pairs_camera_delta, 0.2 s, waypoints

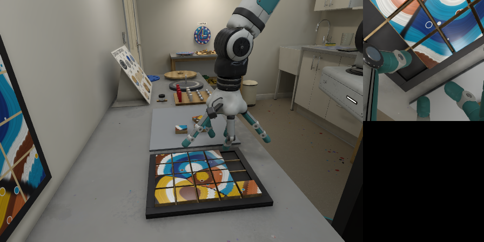R 115 49 597, -1 89 45, -9 -45 89, 56, tips 0 -36 146, 109 -35 133, 21 29 146, -21 29 146, -112 -36 130. Camera 364, -4 -91 -41

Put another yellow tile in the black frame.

position x=-16 y=-27 z=+57 rotation rx=-0.6 ry=+0.4 rz=-0.8 grip=+1 thumb thumb_x=+0 thumb_y=-1 thumb_z=+0 index index_x=+3 index_y=-1 index_z=-3 middle middle_x=+0 middle_y=+0 middle_z=+0 ring ring_x=+0 ring_y=+0 ring_z=+0 little little_x=+0 little_y=+0 little_z=+0
